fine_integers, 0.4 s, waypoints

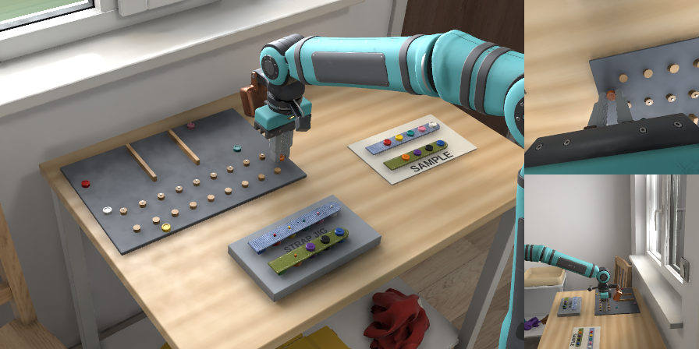R 698 -158 30, 0 0 -100, 30 95 0, 15. Base. Camera 91 809 923, 43 -64 -64, -81 -59 4
69800,-15822,3036,-4779,-31046,0,1525,0,0,0

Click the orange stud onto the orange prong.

66650,-11911,8641,-4782,-31061,18,0,-20,-5,0
